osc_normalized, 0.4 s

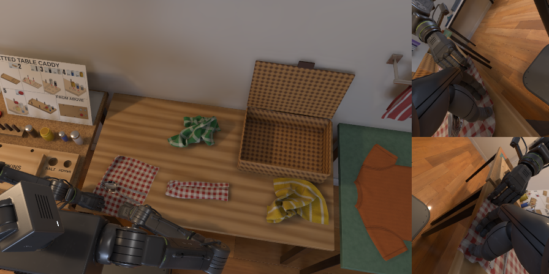R 246 -79 13, 18 -2 -98, 16 99 1, 23, tips 12 22 104, 17 59 105, 3 56 105, -11 57 102, -23 58 92. L 262 71 13, 17 -3 -99, 15 99 -1, 23, tips 12 -21 105, 17 -58 106, 3 -55 106, -10 -55 103, -23 -57 92. Base. Camera -51 -435 1420, 45 6 -89, 15 -99 1

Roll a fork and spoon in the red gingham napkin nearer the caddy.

[0.004, 0.021, 0.000, 0.000, 0.000, 0.000, 0.67, 0.001, 0.023, 0.000, 0.000, -0.022, 0.000, 0.000, -0.047, 0.001, 0.000, -0.047, 0.000, -0.001, -0.047, 0.000, -0.003, -0.024, -0.002, 0.000, 0.000, 0.000, 0.83, -0.003, -0.050, -0.001, 0.000, 0.044, 0.005, 0.000, 0.055, 0.001, 0.000, 0.051, -0.002, 0.005, 0.046, 0.000, 0.000, 0.000, 0.000]
